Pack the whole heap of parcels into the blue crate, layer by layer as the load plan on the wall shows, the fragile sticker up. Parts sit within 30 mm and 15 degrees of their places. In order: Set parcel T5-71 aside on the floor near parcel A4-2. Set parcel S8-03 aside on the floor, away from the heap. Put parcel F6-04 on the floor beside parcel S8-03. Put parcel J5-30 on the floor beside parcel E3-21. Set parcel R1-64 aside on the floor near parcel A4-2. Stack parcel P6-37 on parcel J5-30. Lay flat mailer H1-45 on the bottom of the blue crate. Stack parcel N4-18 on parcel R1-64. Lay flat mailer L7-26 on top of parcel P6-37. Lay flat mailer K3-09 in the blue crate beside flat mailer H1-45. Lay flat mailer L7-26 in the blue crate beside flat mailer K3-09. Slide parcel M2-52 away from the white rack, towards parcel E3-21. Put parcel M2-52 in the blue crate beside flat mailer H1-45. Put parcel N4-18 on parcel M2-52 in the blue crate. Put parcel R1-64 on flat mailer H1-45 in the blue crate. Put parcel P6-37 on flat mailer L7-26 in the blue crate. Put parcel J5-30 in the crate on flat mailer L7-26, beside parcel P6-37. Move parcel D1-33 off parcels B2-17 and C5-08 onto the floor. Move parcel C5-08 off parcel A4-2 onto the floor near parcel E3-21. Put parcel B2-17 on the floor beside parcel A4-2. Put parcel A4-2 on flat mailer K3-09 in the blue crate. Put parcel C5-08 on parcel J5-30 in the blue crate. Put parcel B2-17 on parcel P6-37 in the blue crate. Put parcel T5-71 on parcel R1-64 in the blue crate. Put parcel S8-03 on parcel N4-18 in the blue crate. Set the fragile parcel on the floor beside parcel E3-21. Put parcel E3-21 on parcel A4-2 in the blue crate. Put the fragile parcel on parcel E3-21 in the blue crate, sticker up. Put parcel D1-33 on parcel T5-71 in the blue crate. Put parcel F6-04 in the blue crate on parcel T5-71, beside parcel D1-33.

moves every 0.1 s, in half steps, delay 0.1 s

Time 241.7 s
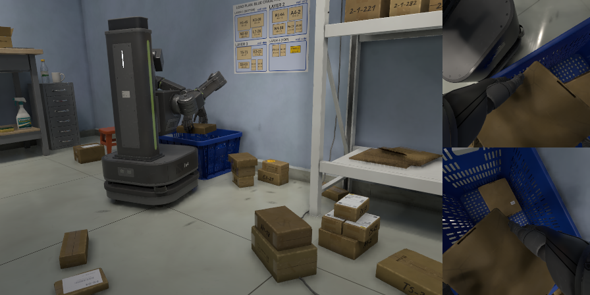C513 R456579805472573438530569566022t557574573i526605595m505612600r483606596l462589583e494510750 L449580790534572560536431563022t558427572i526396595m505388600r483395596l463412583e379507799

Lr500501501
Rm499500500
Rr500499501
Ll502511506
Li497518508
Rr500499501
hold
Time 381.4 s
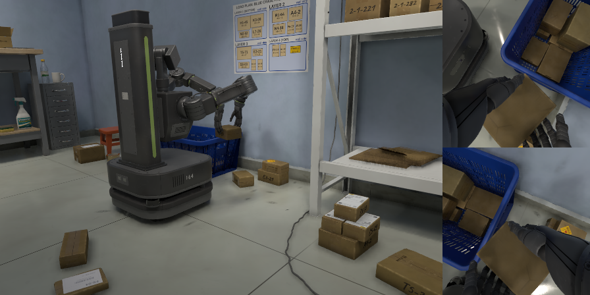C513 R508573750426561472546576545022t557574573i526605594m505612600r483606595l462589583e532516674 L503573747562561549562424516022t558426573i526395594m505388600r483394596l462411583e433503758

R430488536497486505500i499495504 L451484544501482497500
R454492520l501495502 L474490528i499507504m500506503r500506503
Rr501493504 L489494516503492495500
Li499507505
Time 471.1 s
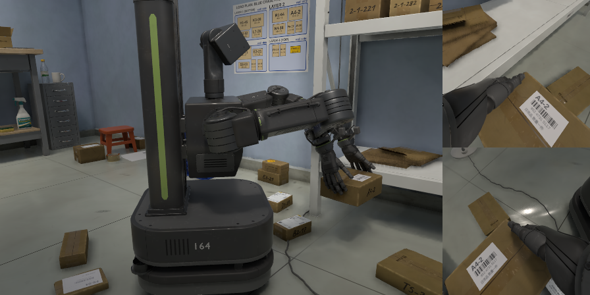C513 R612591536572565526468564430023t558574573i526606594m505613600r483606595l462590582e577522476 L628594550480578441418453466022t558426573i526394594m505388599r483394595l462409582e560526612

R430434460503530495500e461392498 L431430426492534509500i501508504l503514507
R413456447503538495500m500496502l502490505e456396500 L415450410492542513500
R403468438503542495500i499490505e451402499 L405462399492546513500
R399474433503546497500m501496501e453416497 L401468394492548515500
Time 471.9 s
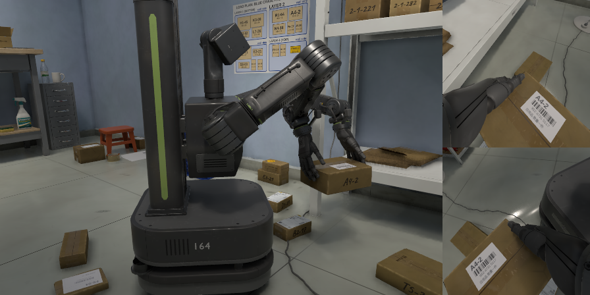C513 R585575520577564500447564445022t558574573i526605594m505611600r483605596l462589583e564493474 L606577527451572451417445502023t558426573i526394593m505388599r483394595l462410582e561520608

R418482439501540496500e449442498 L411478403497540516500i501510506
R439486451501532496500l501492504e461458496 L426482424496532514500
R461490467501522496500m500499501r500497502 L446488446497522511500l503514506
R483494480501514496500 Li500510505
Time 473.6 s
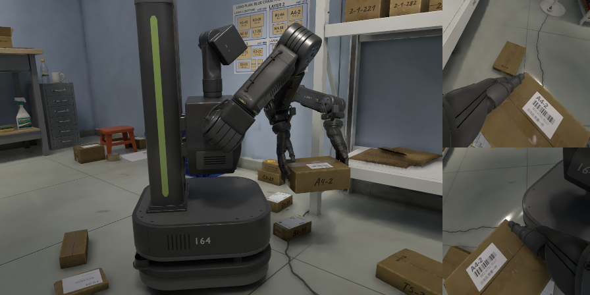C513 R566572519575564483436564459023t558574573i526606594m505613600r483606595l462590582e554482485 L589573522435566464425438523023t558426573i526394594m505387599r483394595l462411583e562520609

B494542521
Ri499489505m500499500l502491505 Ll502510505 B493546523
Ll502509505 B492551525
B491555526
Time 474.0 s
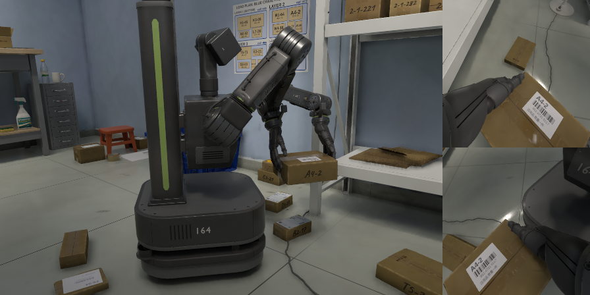C513 R562572541576564487438564455023t558574573i526606595m505613600r483606595l462590582e552482506 L585573545437566460424438518023t558426573i526394594m505387599r483394595l462411583e553520631

B491559528
Rr501498502 Li501511506l503510505 B490562531
B490565533
B489567534
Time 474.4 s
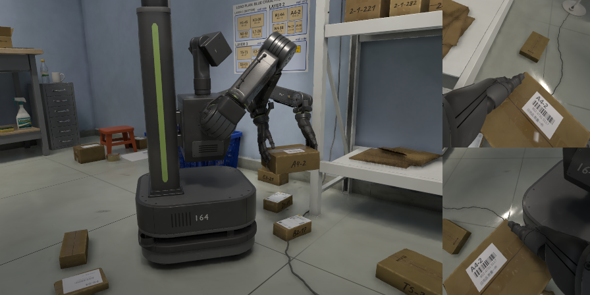C513 R554572571577564493442564450022t558574573i526605594m505612600r483606595l462589583e548482536 L577573578440566455422438512023t558426573i526394594m505387599r483394595l462410583e538520660

Lr500501501l502510504 B488570534
Lr500500501 B488572535
Rm501500500r500498501 Li500511506l502509504 B488574536
Ri500490505m500501500 B488575537
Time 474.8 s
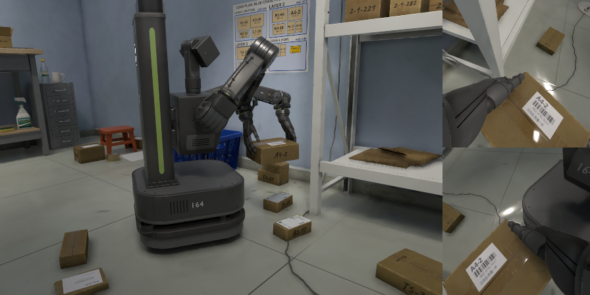C513 R542572607577564501447564445022t558574573i526605594m505612600r483606596l462589583e539482571 L564572616445566449421438504023t558426573i527394594m505387599r483393595l463411583e517520694

Lr500501500 B487576538
B487577538
Rm500499500 Lr500501500l502509505 B487577538
Li499512506 B488576538
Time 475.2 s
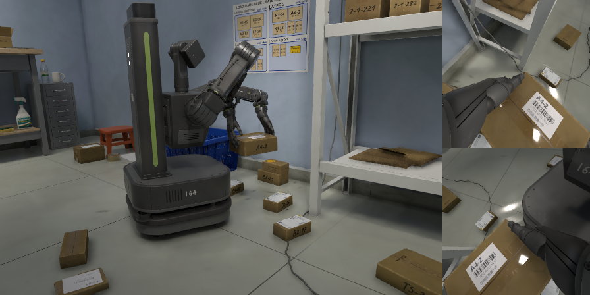C513 R524572644576564510454564439023t558574573i526605594m505613600r483606596l462589583e525482608 L545573655451566443421438495023t558426573i527394594m505387599r483393595l463411582e490520728

Lr500501501 B488575537
B488574536
B488573536
Lr500502501 B488571535
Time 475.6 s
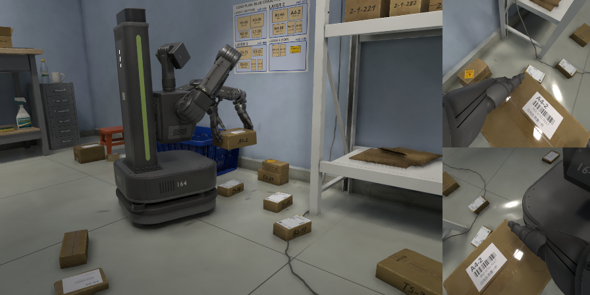C513 R503572679575564518460564434023t558574573i526605594m505613600r483606596l462590583e507482643 L522573692458566438422438487023t558426573i526394594m505387599r483393595l463411583e460520759

B489568534
Ll501509505 B489565532
B490563531
Ri500490506 B491560529
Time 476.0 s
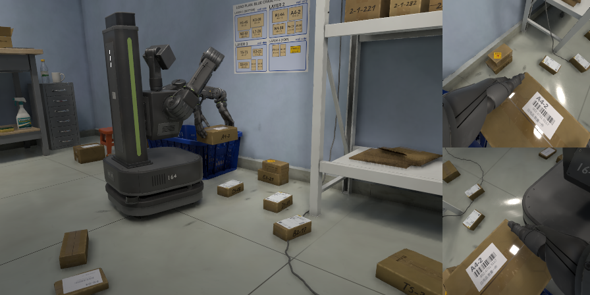C513 R480572709573564525467564431023t558574573i526605594m505613600r483606596l462590583e488482673 L498573724464566434424438479022t558426573i526394594m505387599r483394595l462411583e429520784

B491556527
Ll502508504 B492551525
B493547523
B494542521
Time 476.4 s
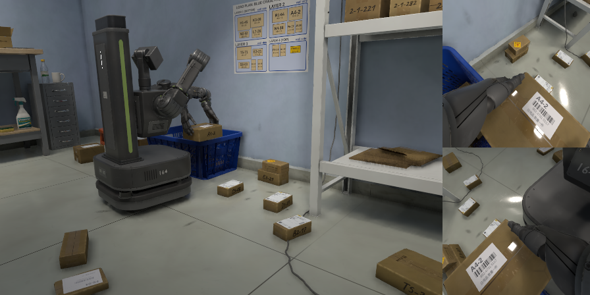C513 R459572731570564531473564428023t558574573i526606595m505613600r483606595l462590582e470482697 L476572748469566432426438473022t558426573i526394594m505387599r483394595l462411583e402520802

Rr501499501 Ll502508504 B494538519
B495533517
Li500512506 B496528514
B497522511
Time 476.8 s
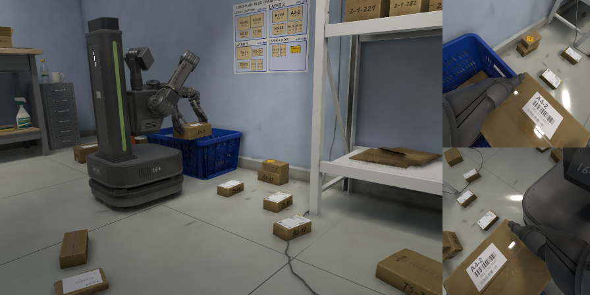C513 R444572746569564535477564427023t558574573i526606595m505613600r483606595l462590582e457482712 L459572763473566430428438469022t558426573i526394594m505387599r483394595l462411583e383520813

Ri499490505 B497517508
Rr501498500 B498512505
B499506503
hold
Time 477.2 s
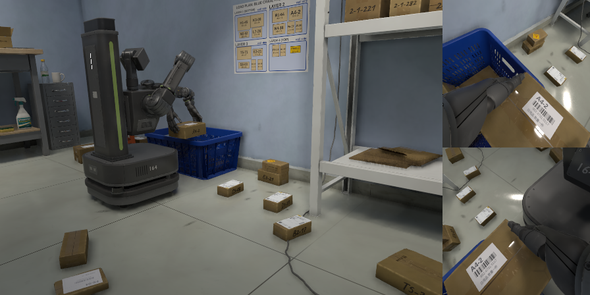C513 R436572752568564536479564426023t558574573i526606594m505613600r483606595l462590582e450482719 L451572770475566429429438467022t558426573i526394594m505387599r483394595l462411583e374520818

Ri500489505 B502500500
Ll502507504 B504500500
B505500500
Rr500499502 Lr501501501 B506500500
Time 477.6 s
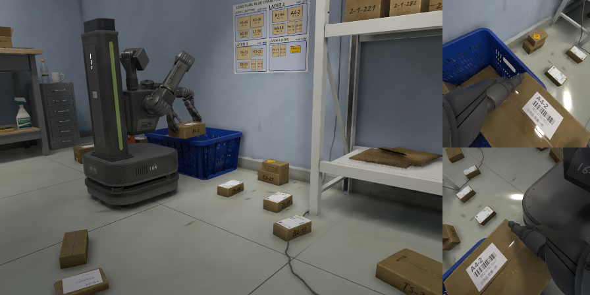C513 R436572753568564537479564426023t558574573i526605594m505613600r484606595l462590582e450482720 L451572771475566429429438467022t558426573i526394594m505387599r483394595l462411583e374520819

Li500513506 B507500500
B509500500
Rr500498501 B510500500
Ll502508504 B510500500
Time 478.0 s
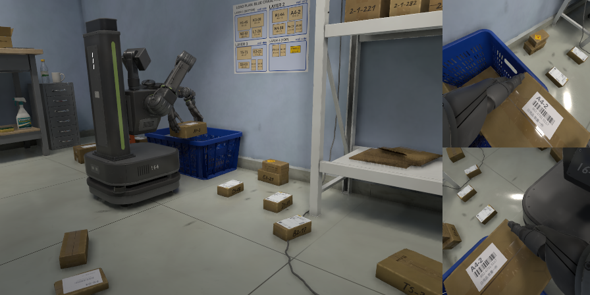C513 R438572755568564537479564426023t558574573i526605594m505613600r483606596l462590583e452482722 L453573773475566429429438467022t558426573i527395594m505387599r483394595l462410583e376520821

B510500500
B511500500
B511500500
Ri500490506 B510500500
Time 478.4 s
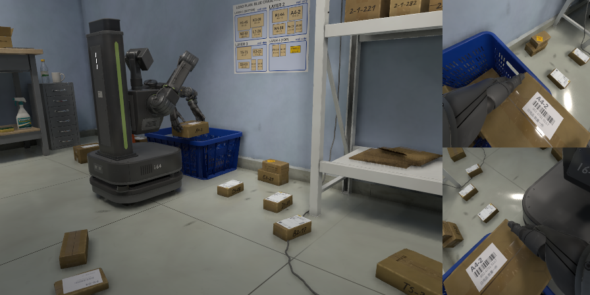C513 R441572759568564537479564426023t558574573i526605594m505613600r483606595l462590583e455482725 L457572776475566429429438467022t558426573i527395594m505387599r483394595l463411583e379520824

Rl503491505 Lr500502500 B509500500
Rr499498501 B509500500
Li499512506 B508500500
B507500500
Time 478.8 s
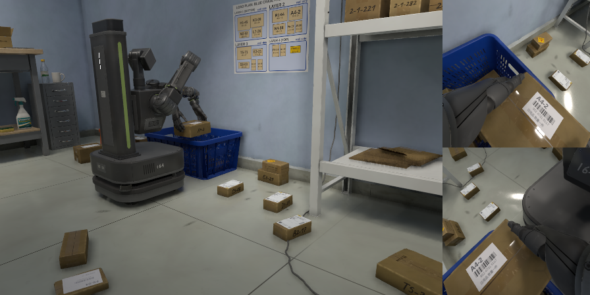C513 R444572761568564537479564426023t558574573i526606594m505613599r483606595l462590582e458482728 L459573779475566429429438467022t558426573i527395594m505387599r483394595l463411583e382520827

Lr499501501 B505500500
Ll501507504 B503500500
Ri500489505r500498501
Rl502490505 B501500500
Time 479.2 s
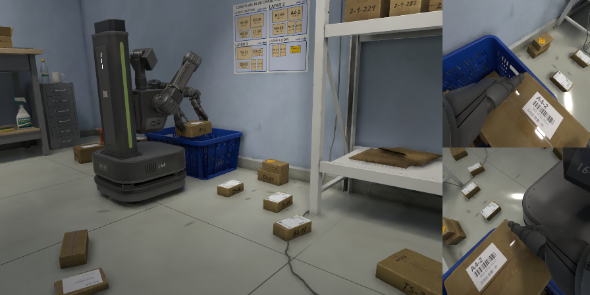C513 R446572763568564537479564426023t558574573i526606594m505613599r483606595l462590582e460482730 L461573781475566429429438467022t558426573i526395594m505387599r483394595l463411583e383520828

Li499513507 B504500500
Lr500501502 B507500500
L494500489 B508500500
Rr500499501 B507500500
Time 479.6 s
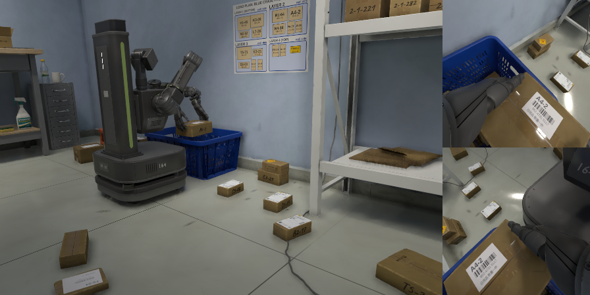C513 R447572764568564537479564426022t558574573i526605594m505613600r483606595l462589583e461482731 L462573782475566429429438467023t558426573i526394594m505387599r482394595l462410582e384520829

Lr501502501l502508504 B505500500
Rl503491504
hold
hold
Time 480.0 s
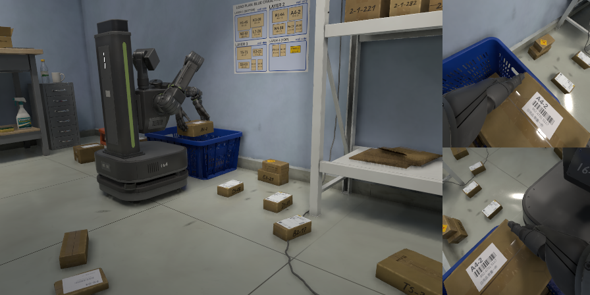C513 R448572766567564537479564426023t558574573i526605594m505613600r483606595l462589583e462482732 L464573783475566429429438467023t558426573i526394594m505387599r483394596l462410582e386520831

hold
R510498509503496497500l503491505 L495500497499496503500i500514507
R516498516503490497500 L494500506499490503500
R525498525503478497500i501490506 L495500523497478503500
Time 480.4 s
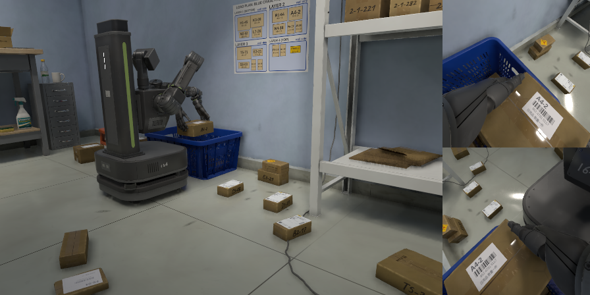C513 R448572766567564537480564426023t558574573i526605594m505613600r483606595l463589582e462482732 L464573784476567429429438466023t558426573i526394594m505387599r483394596l462411582e386519831

R535500535503466497500 L497502535496466501500r500502501
R544500542504456499500 L497502547496458501500
R549502547504452499500i500489506l502491505 L498502551498452501500r500502500
R553500550504448499500i500488506 L499502553497448503500
